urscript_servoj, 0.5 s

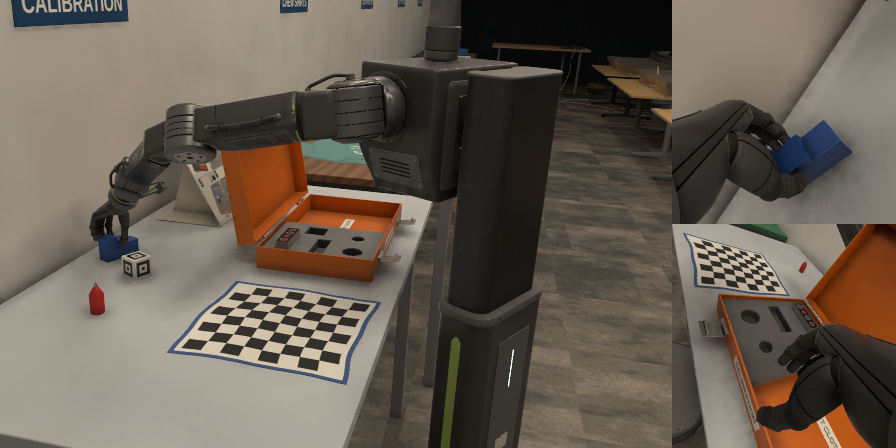R joints 19 86 -37 127 111 -56 -41, 319 -242 956, -24 8 -97, 31 95 0, 48, tips 13 9 104, 18 70 105, 4 70 105, -10 70 102, -24 72 92. L joints 79 32 -115 47 78 -29 42, 694 326 842, 0 0 -100, -99 -16 0, 32, tips 13 -18 104, 18 -62 105, 3 -64 105, -11 -63 103, -23 -65 92. Torso joints 760. Base. Camera -671 1043 1402, 64 -69 -32, -72 -69 4
servoj([0.3387, 1.4942, -0.6483, 2.2191, 1.9425, -0.9791, -0.7133]) # right
rq_move(102) # right
set_thumb([0.013, 0.009, 0.104]) # right
set_index([0.018, 0.070, 0.105]) # right
set_middle([0.004, 0.070, 0.105]) # right
set_ring([-0.010, 0.070, 0.102]) # right
set_little([-0.024, 0.072, 0.092]) # right
servoj([1.3750, 0.5643, -2.0114, 0.8133, 1.3689, -0.5001, 0.7249]) # left
rq_move(154) # left
set_thumb([0.013, -0.018, 0.104]) # left
set_index([0.018, -0.062, 0.105]) # left
set_middle([0.003, -0.064, 0.105]) # left
set_ring([-0.011, -0.063, 0.103]) # left
set_little([-0.023, -0.065, 0.092]) # left
set_torso([0.760])
set_base([0.000, 0.000, 0.0000])

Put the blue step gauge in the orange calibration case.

set_index([0.018, 0.069, 0.105]) # right
set_middle([0.004, 0.069, 0.105]) # right
set_little([-0.023, 0.072, 0.092]) # right
servoj([1.3543, 0.5499, -2.0062, 0.7844, 1.3708, -0.4859, 0.7164]) # left
rq_move(218) # left
set_thumb([0.014, -0.033, 0.101]) # left
set_index([0.018, -0.052, 0.104]) # left
set_middle([0.003, -0.055, 0.105]) # left
set_ring([-0.011, -0.054, 0.103]) # left
set_little([-0.023, -0.056, 0.092]) # left
set_base([0.000, 0.000, -0.0004])
